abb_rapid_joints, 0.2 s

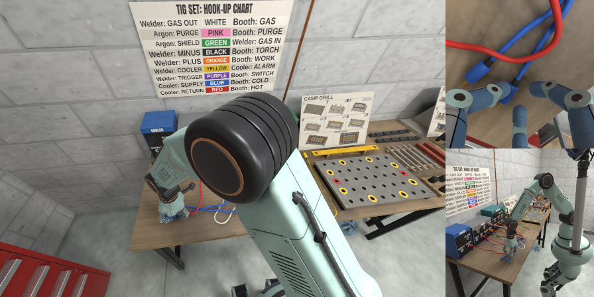R joints -43 32 107 -3 33 -139, 331 349 41, -1 7 -100, -100 -9 1, 27, tips 0 -21 147, 19 11 147, -19 11 147. Torso joints 283. Base. Head -8 46. Camera 52 199 685, 69 -10 -72, -14 -99 0
MoveAbsJ [-43.3,32.2,107.1,-3.3,33.3,-139.3], vmax, fine, tool0;
g_MoveTo 26.9;
Set_thumb [0.0,-21.3,146.6];
Set_index [18.5,10.6,146.8];
Set_middle [-18.7,10.9,146.6];
Set_torso [282.8];
Set_base [0.0,0.0,0.0];
Set_head [-7.9,46.0];

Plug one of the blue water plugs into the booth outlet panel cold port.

MoveAbsJ [-42.6,33.8,108.1,-3.5,30.6,-139.7], vmax, fine, tool0;
g_MoveTo 26.7;
Set_thumb [0.0,-21.3,146.5];
Set_index [18.7,10.4,146.8];
Set_middle [-18.7,10.8,146.7];
